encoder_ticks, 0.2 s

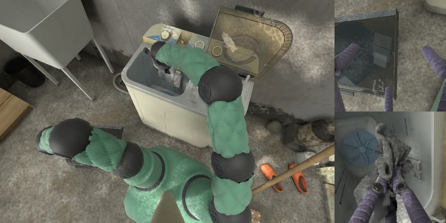R joints -46 58 2 76 140 -38 -41, 556 296 791, 42 18 -89, 82 35 46, 9. L joints 102 20 79 84 137 56 -20, 84 450 415, 44 43 -79, 70 -71 0, 102. Torso joints 10. Camera 28 29 1458, 38 17 -91, 41 -91 0
1525,2706,2075,2913,3642,1611,1582,9,3204,2271,2950,3000,3606,2683,1822,102,10

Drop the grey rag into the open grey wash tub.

1525,2707,2075,2912,3643,1610,1580,49,3203,2271,2950,3000,3606,2683,1822,102,10
